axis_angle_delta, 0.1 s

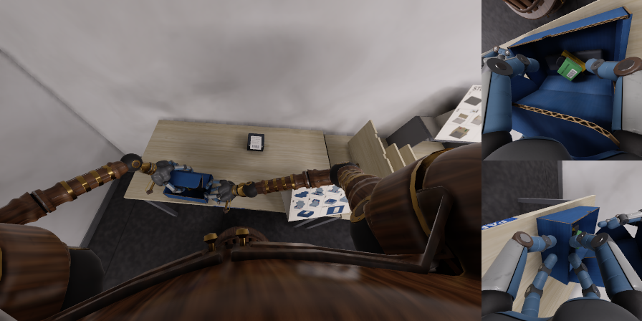R 436 127 75, 25 81 -53, 78 15 60, 37, tips 0 -28 179, 29 3 179, 3 29 179, -27 0 179. L 519 284 145, 5 -46 -89, -20 87 -46, 132, tips 0 70 179, 68 1 178, -7 -81 179, -72 -5 178. Base. Camera 101 -8 1010, 49 -7 -87, -15 -99 0

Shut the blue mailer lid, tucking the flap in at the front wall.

right position: 0.0 0.0 -0.5; rotation: -0.95 0.32 -0.02 0.5; gripper: 3.5; thumb: 0.0 0.0 0.0; index: -0.2 -0.5 -0.1; middle: -0.4 -0.3 -0.1; ring: 0.0 0.1 0.0
left position: 0.1 -0.1 0.6; rotation: 0.57 0.71 -0.42 0.5; gripper: 17.5; thumb: 0.0 2.8 -0.2; index: 2.1 -0.1 0.0; middle: 0.9 -2.2 -0.1; ring: -1.8 0.5 0.1
base: 0.0 0.0 0.0
